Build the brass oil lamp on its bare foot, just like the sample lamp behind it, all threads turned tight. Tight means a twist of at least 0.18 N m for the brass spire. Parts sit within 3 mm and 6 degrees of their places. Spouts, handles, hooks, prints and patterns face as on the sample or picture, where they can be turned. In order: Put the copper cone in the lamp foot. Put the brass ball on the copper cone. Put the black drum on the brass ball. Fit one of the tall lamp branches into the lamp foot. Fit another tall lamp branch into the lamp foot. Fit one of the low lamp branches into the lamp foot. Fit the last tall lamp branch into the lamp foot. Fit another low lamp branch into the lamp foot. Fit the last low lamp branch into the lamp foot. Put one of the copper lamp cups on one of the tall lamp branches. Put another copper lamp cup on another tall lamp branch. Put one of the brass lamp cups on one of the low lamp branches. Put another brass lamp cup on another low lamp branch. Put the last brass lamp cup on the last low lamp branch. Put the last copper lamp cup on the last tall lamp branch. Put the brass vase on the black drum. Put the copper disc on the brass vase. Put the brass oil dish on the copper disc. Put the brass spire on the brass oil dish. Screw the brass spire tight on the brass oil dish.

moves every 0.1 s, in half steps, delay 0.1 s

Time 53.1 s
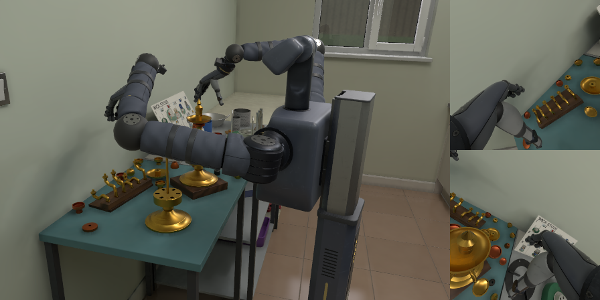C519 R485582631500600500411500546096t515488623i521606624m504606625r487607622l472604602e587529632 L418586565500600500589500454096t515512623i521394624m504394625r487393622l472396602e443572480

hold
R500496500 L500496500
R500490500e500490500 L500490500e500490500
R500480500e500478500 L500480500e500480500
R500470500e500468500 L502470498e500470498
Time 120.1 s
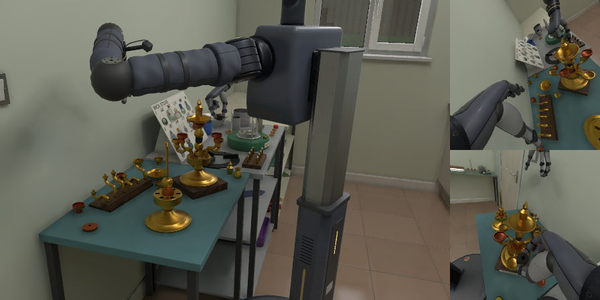C519 R495588621518591463410500456010t515530624i516566625m506545563r490543556l478542551e585541669 L422565557500600500500500400096t515512623i521394624m504394625r487393622l472396602e439535458

R479424432498518500500
R475436422498518500500
R469446416498518500500
R465458412498518498500
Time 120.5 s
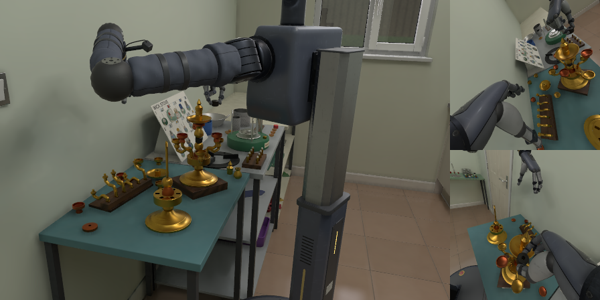C519 R490574605513591460405500469010t515530624i516566625m506545563r490543556l478542551e577536669 L422565557500600500500500400096t515512623i521394624m504394625r487393622l472396602e439535458

R463468408500516498500e420472493
R461480404500514500500e412476487
R459490404498514502500e408484479
R459500404498514500500
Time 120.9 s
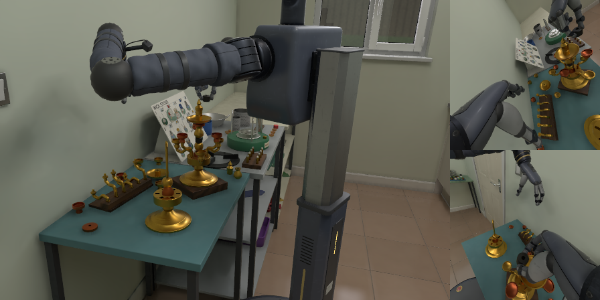C519 R481569584509591459402500479010t515530624i516566625m506545563r490543556l478542551e558531666 L422565557500600500500500400096t515512623i521394624m504394625r487393622l472396602e439535458

R459504406500512500500
R457512406500510500500
R457518406500510500500
R457522406500510500500e407516437
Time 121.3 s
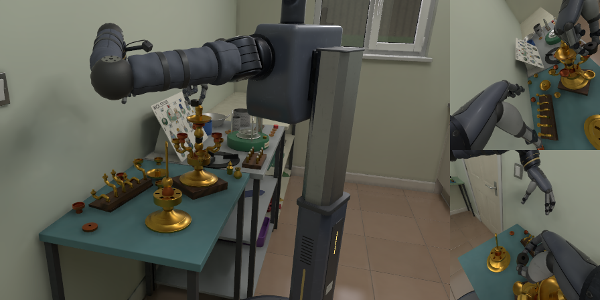C519 R473571566506591459401500486010t515530624i516566625m506545563r490543556l478542551e536533656 L422565557500600500500500400096t515512623i521394624m504394625r487393622l472396602e439534458

R457524410500508502500e415514433
R457528410500506502500e423522429
R459530412498506500500e429526421
R461530416498506500500e439522423
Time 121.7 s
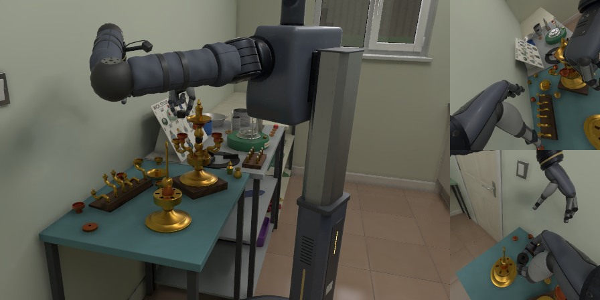C519 R463578544504591458400500491010t515530624i516566625m506545563r490543556l478542551e519537640 L422565556500600500500500400096t515512623i521394624m504394625r487393622l472396602e439535458

R465532426500506502500
R475530448500506502500
R486530470e486538466
R494530488e500548482
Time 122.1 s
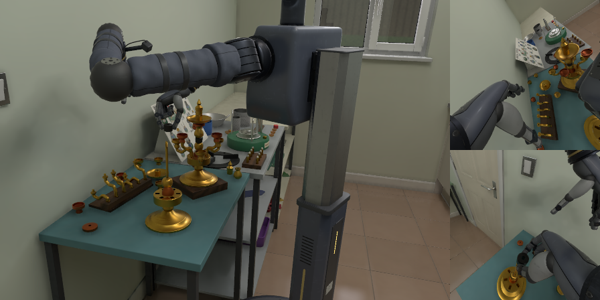C519 R457584532502591458400500495010t515530624i516566625m506545563r490543556l478542551e512543629 L422565556500600500500500400096t515512623i521394624m504394625r487393622l472396602e439535458

R500526496e504540490
R502516500t503512497i501487497e504522496
hold
hold
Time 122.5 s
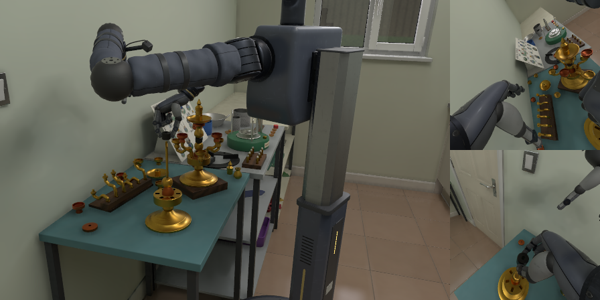C519 R457588531502591458400500495010t516530624i516566625m506545563r490543556l478542551e513548627 L422565557500600500500500400096t515512623i521394624m504394625r487393622l472396602e439535458

hold
R500502504496500504500
R500504506490500508500
R502506506488500508500
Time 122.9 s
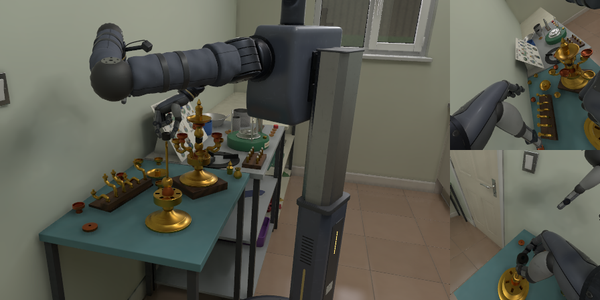C519 R456589531500590456400498495010t517530624i515566625m506545563r490543556l478542551e514550629 L422565556500600500500500400096t515512623i521394624m504394625r487393622l472396602e439535458

R502508504488500508500
R502510502492500506500t500513496
R502514500
R500518500
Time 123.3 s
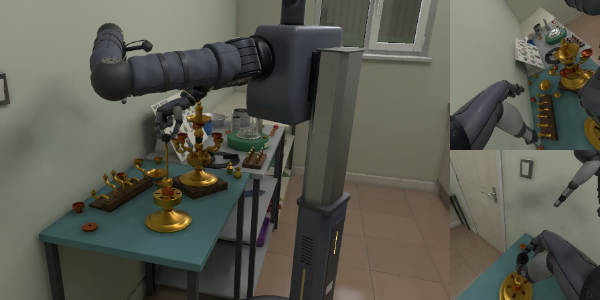C519 R457591532496586450400493495010t516530624i515566625m506545563r490543556l478542551e517555631 L422565557500600500500500400096t515512623i521394624m504394625r487393622l472396602e439535458

R500526500e510530494
R500542500e518550490
R500556500e520552490
R500564500e518542490
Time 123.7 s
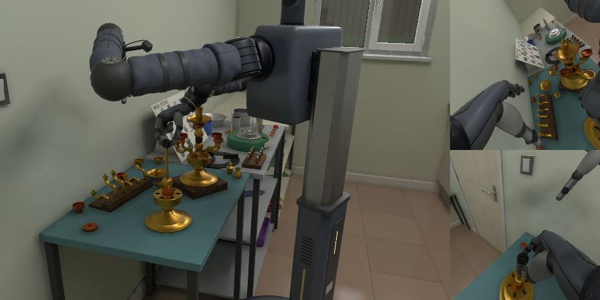C519 R457598532496586450400493495010t516530624i515566625m506545563r490543556l478542551e520564629 L422565556500600500500500400096t515512623i521394624m504394625r487393622l472396602e439535458

R500568500e516536490
R500570500
R500568502
R500556502
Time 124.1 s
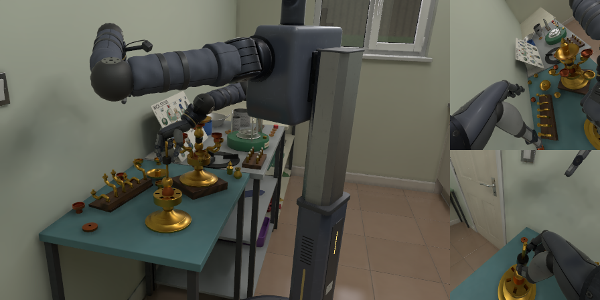C519 R457612532496586450400493495010t516530624i515566625m506545563r490543556l478542551e524571627 L422565556500600500500500400096t515512623i521394624m504394625r487393622l472396602e439535458

R500544500
R500532500
R500520500
hold
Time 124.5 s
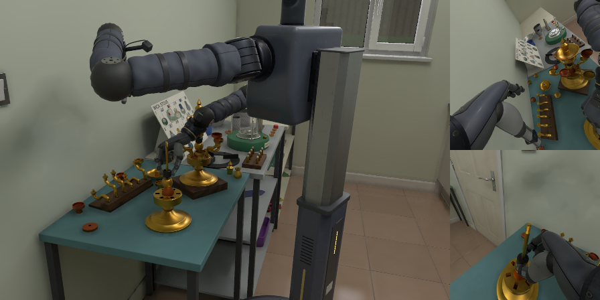C519 R457621532496586450400493495010t516530624i515566625m506545563r490543556l478542551e526575626 L422565556500600500500500400096t515512623i521394624m504394625r487393622l472396602e439535458

R500504500
hold
hold
Rt500511497i502487496
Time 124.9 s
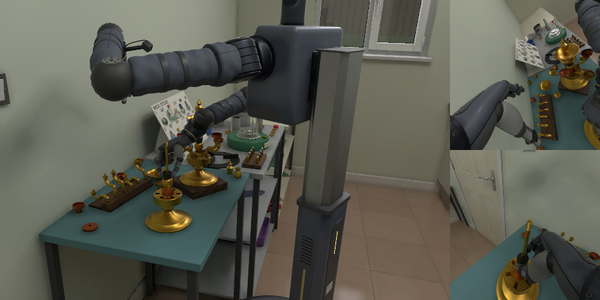C519 R457621532496586450400493495010t516530624i515566625m506545563r490543556l478542551e526576625 L422565557500600500500500400096t515512623i521394624m504394625r487393622l472396602e439535458

Li499500500m500507500r500502500
Li497500500m500533494r500520501l501508504
Li495500500m501555473r501552487l503537506
Lm502549457r502561457l507561486
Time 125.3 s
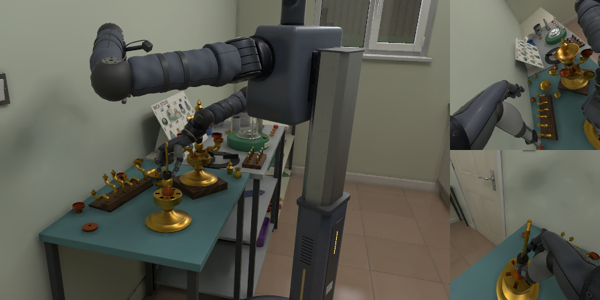C519 R457621532496586450400493495010t516530624i516566625m506545563r490543556l478542551e526576625 L422565557500600500500500400084t515512623i518395624m504431616r488421621l473411608e439535458

Li497500500m502525462r502539448l506551460
Lm501507480r502512463l504524457
Lm500502493r501501489l500503472
Lm500501495r500500498l500500492
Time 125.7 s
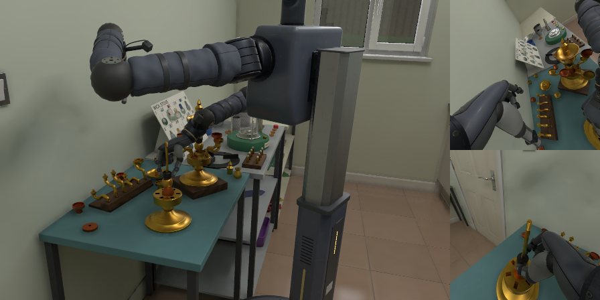C519 R457621532496586450400493495010t516530624i516566625m506545563r490543556l478542551e526576625 L422565557500600500500500400072t515512623i515395624m506456578r490460569l479461564e439535458

Rt499509498i501490498 L500502500t500496501i500508501r500500497l500500496
Rt500503499i501497499 L496514504498502500500t500488501i500516501
R500500504t500499500i500501500 L492532508496506502500t500487501i500515501
R500494514t500498500i500502500 L486558516492512502500t500487500i500513500
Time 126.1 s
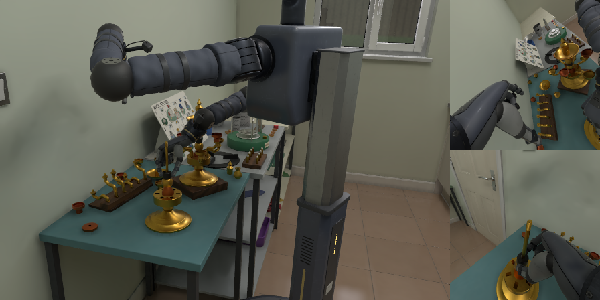C519 R457622532496586450400493495011t516529624i516567625m506545563r490543556l478542551e526576626 L421567557500600499499499400056t515504624i515408625m506457575r490460567l478461560e438536459

R498484526t500497500i500503500e500478524 L480580522488514504500t500488500i500513500
R498472540t500496500i500504500 L478594528488516504500t500487500i500512500
R503466550502498500500t500493500i500505500m500499505r500498504l501498503 L478600528488518506500t500488500i500512500
R521456554508492498500t499494500m500498507r500499503l500499503 L478602528486520508500t500489500i500512500
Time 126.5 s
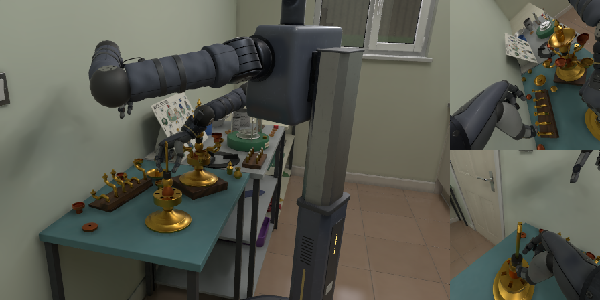C519 R456617540496587450400493495019t516524624i516572625m506544564r490542557l478541552e527570633 L416587562496599490486490401030t515486624i515425625m506457575r490460566l478461560e435543468

R539446556512484498500t499495500i499502500m500499507r500498506l500499504 L478600528486520508500t500491500i500511500
R551440559514480500500m500500506r500500504e515418568 L478600528488520508500t500491500i500505500
R557440565516480500500m500501504r500500504e521408568 L476600528488518508500i500501500
R561442569518480500500m500501503r500500502l500500502 L478602526488518508500t500493499i501510498m500500499r500500499l500499499
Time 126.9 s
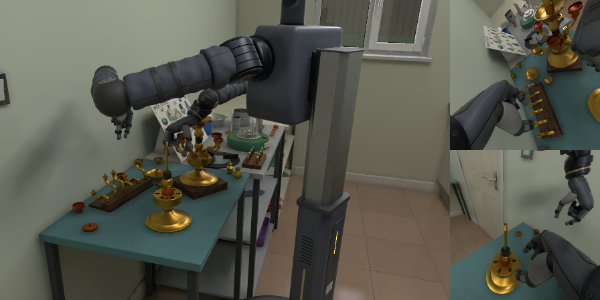C519 R466605553502591459402494482024t515519624i515574625m506543573r490541563l478540556e531554647 L411609568489598481473479406015t515475625i515434626m506457575r490460566l478461560e433552481

R561444571518480500500r500500502 L480600526490518510500t500498500i500502500m500499500e497530558
R559444571516482500500r500500502 L482588522492516508500t500494499i500506499e501528550
R559446573516484500500l501500501 L486572516494512506500t501484495i502513495m500500497r500499498l501500498e506528540
R559448577514484502500r500499501 L494556508t500499500i500497500m500501500r500500501l501500501e506522526
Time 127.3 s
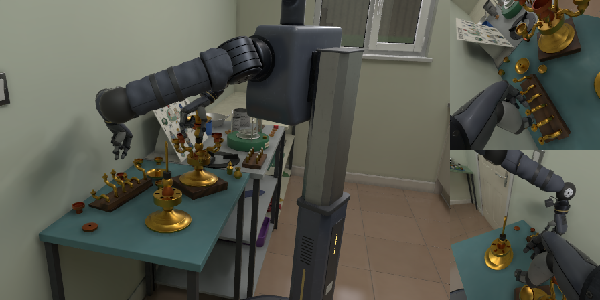C519 R479593569505596471405496469024t515519624i515574625m506544574r490541565l478540558e541536659 L406628572482595476464471411001t516466623i516444623m506456573r490460565l479461558e433559492

R557450577514484502500r500499501 L498540502500502502500i499492502m500500501r500500501
R557452579514486502500l500499501 L500520500
R557452579514486502500 L502506498500500502500
R555454581512486502500
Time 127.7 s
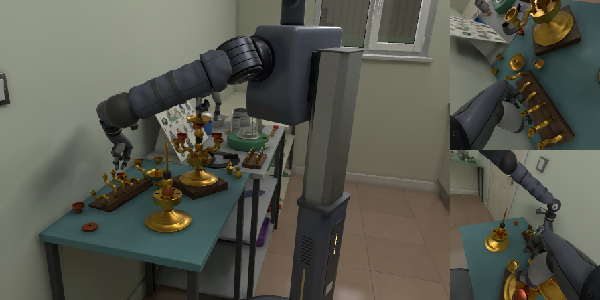C519 R491583586505598482409497459024t515519624i515574625m506544574r490540566l478540559e561522667 L406634572481595476463470412009t515470624i516437625m506456575r490460566l479461560e434561494

R555456583512488502500l501500501 L500498500
R555456585512490502500e614472507
R555456585512490502500e614482499
R553458585512488502500e614496495
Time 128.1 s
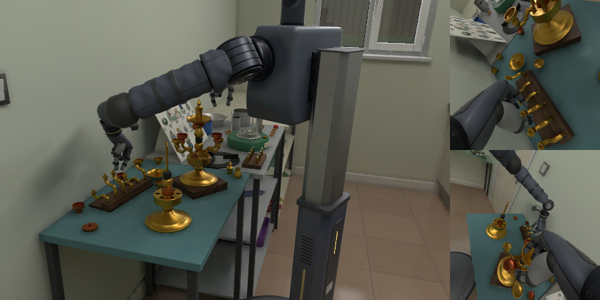C519 R501574602504599489412498453024t515519624i515574625m506544574r490540566l479540559e586516669 L406633572481595476463470412009t515471624i516437625m506456575r490460566l479461560e434561494

R553460585512490504500e608508487
R549462583510492504500e592510481
R545468575510492502500
R533474556508494502500
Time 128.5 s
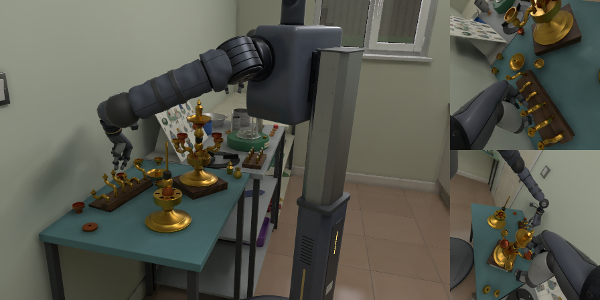C519 R513565622500600498416499446024t515519624i515574625m506544574r490540566l479540559e606518665 L406633572481595476463470412009t515471624i516437625m506456575r490460566l479461560e434561494

R520484538504496500500
R508492520
R502498506
hold
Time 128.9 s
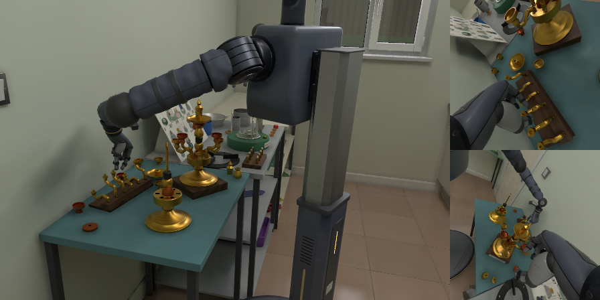C519 R516563627500600500417500445024t515519624i515574625m506544574r490540566l479540559e611519664 L406634572481595476463470412009t515471624i516437625m506456575r490460566l479461560e434561494

hold
L502510500
L502520502500498500500
L502534502
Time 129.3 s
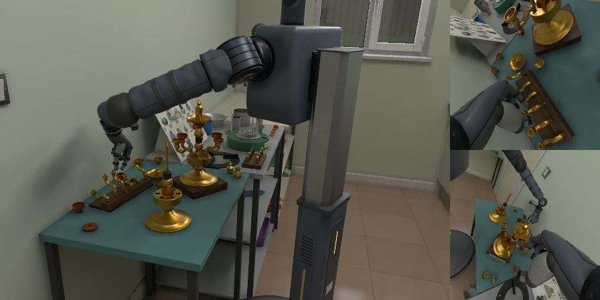C519 R516563627500600500417500445024t515519624i515574625m506544574r490540566l479540559e611519664 L406635572481595476463470412009t515471624i516437625m506456575r490460566l479461560e434562494

L500542502
L500542500
L500534500
L500526500
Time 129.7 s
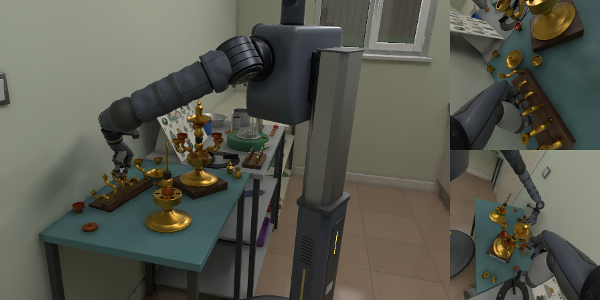C519 R516563627500600500417500445024t515519624i515574625m506544574r490540566l479540559e611519664 L406643573481595475464470412009t515471624i516437625m506456575r490460566l479461560e436566497

L500520500
hold
L502504500
hold
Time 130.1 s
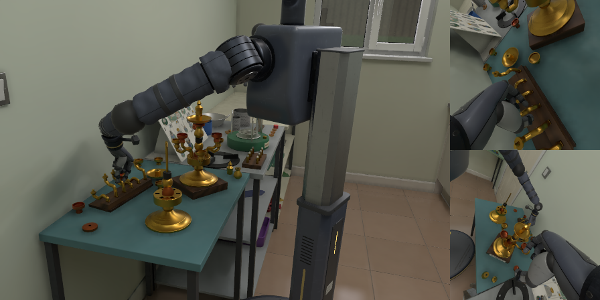C519 R516563627500600500417500445024t515519624i515574625m506544574r490540566l479540559e611519664 L406647573481595476464470412009t515471624i516437625m506456575r490460566l479461560e437567498

Lt500496500i500504500
L500498500
Lt499496500i500505500
Lt500496500i501505500
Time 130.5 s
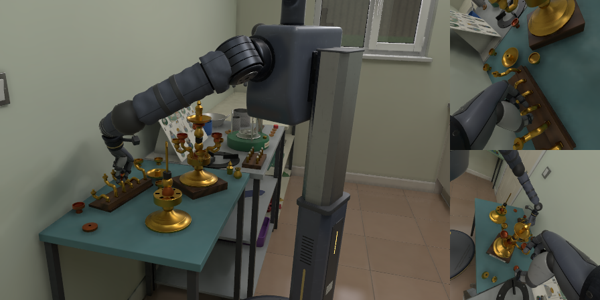C519 R516563627500600500417500445024t515519624i515574625m506544574r490540566l479540559e611519664 L407647573481595476464470412004t515467624i516440625m506456575r490460566l479461560e437567498

Li501505500
Lt500499499i500502499
Lt501494498i501507497m500500498r500500499l500500499
Lt501488496i502512495m500500497r500500497l500500497
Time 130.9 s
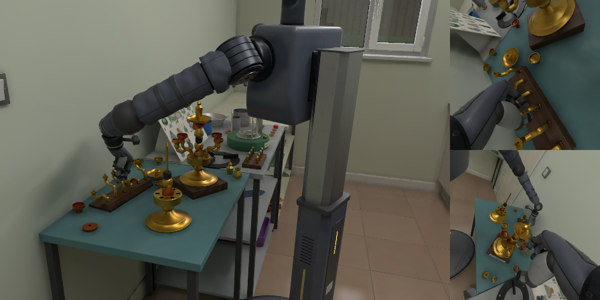C519 R516563627500600500417500445024t515519624i515574625m506544574r490540566l479540559e611519664 L406647573481595476464470412002t515467624i516442626m506456574r490460566l479461560e437567498

L500496500t501486495i502513495m500500497
L500488500m500500497r500500497l501500497
L500482500t501487496m500500497r500500497
L500478500m500500497r500500497l500500498
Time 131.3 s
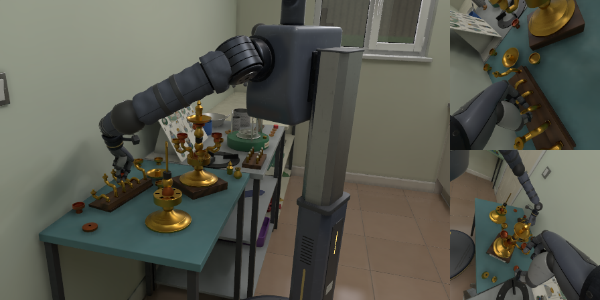C519 R516563627500600500417500445024t515519624i515574625m506544574r490540566l479540559e611519664 L406645573481595476464470412000t515465624i516443625m506456570r490460562l479460556e436566497

L500476500m500500497r500500497l500500498
L500478500500498500500
L500484500m500500497r500499497l500499498
hold
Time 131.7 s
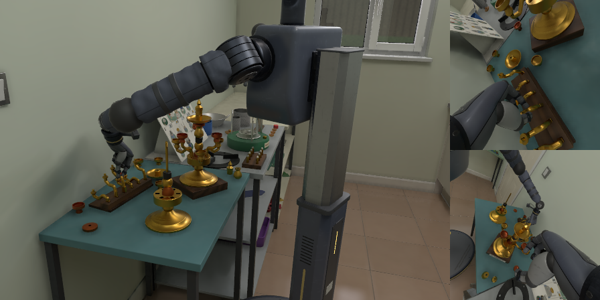C519 R516563627500600500417500445024t515519624i515574625m506544574r490540566l479540559e611519664 L406641573481595476465470411000t515465624i516443625m506456567r491460559l479460554e435565496

Lm500500497l500499498
Lm500500497r499499499
hold
L502492498
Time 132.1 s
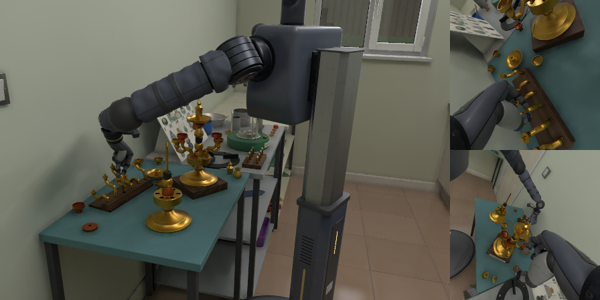C519 R516563627500600500417500445024t515519624i515574625m506544574r490540566l479540559e611519664 L406640573481595475465470411000t515465624i516443625m506456563r490459557l479459552e435564496

L504480496500496500500m500499499r500499499l500499499
L510470486500486502500
L522468472500472502500
L530472462500464502500
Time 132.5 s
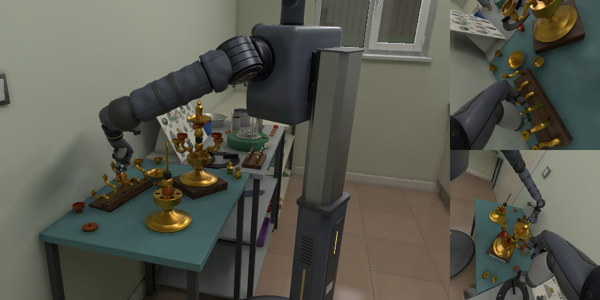C519 R516563627500600500417500445024t515519624i515574625m506544574r490540566l479540559e611519664 L409635570483595473475470408001t515465624i516443625m507455562r490458556l478458551e435562489

L534472458500462502500
L534474458500462502500
L534476458500462500500
L534476456500462500500e507476450
